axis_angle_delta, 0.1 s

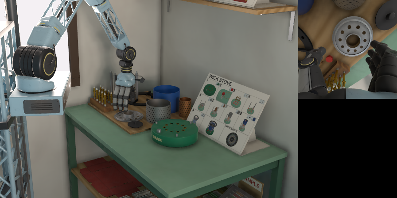R 439 493 884, 0 -2 -100, -44 -90 2, 132, tips 0 -79 176, 30 76 178, 0 76 178, -30 76 178. Base. Camera 386 -1726 1717, 7 94 -34, 100 -8 1

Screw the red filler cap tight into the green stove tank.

position: -0.6 2.2 0.3; rotation: 0.03 0.00 1.00 15.0; gripper: 11.7; thumb: 0.0 0.6 0.0; index: 0.0 -1.0 0.0; middle: 0.0 -1.0 0.0; ring: 0.0 -1.0 0.0
base: 0.0 0.0 0.0
